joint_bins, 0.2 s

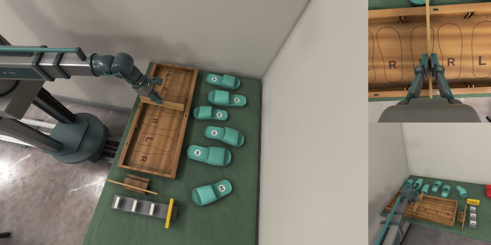R joints -7 92 46 93 -6 -62 10, 756 72 97, 50 -2 -87, -3 -100 1, 5. Torso joints 588. Base. Camera 952 -341 810, -8 41 -91, 98 19 0

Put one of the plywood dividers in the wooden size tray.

117 128 132 132 122 126 139 0 128 128 128 128
